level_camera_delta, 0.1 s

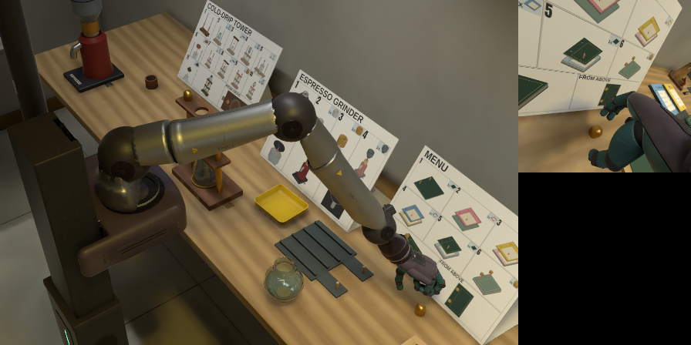R 379 1302 1076, -1 100 0, 99 1 -13, 57, tips 15 11 124, 24 83 125, 7 83 125, -10 40 66, -21 39 60. Base. Camera 1377, 0 65 76, 100 0 0

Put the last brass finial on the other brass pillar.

R521521481500502499499t500500500i500501500m500500500r500500500l500500500 B500500500
